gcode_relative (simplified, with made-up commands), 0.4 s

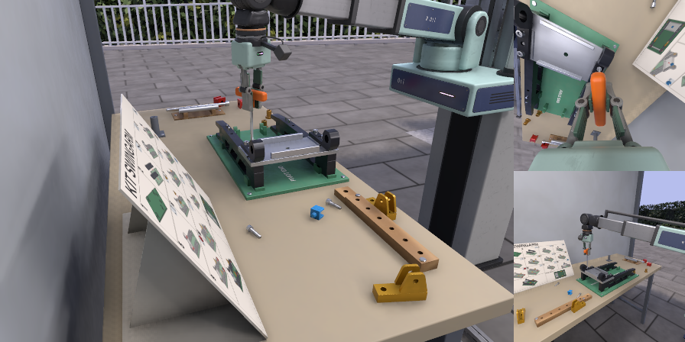R 753 182 1011, 1 -2 -100, 89 46 0, 16. Base. Camera 1010 989 1237, -28 -86 -43, -95 32 -3

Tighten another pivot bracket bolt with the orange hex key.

G91 G1 X3.4 Y-0.2 Z-0.1 A0.0 B-0.1 C-46.3 S0.0
